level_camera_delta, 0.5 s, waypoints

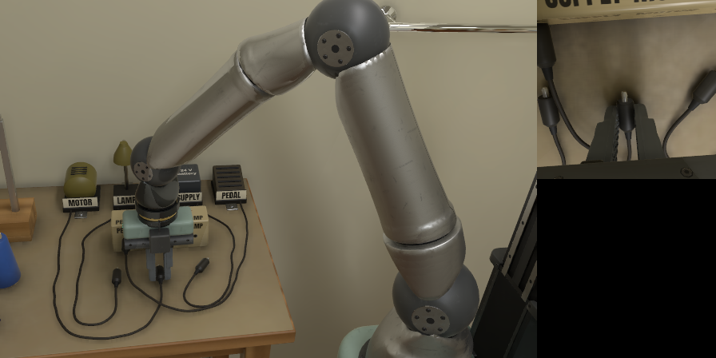R -136 681 763, 0 100 0, 97 0 22, 14. Camera 701, 4 53 85, 100 -8 0

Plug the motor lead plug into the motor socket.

R516485552500503500486
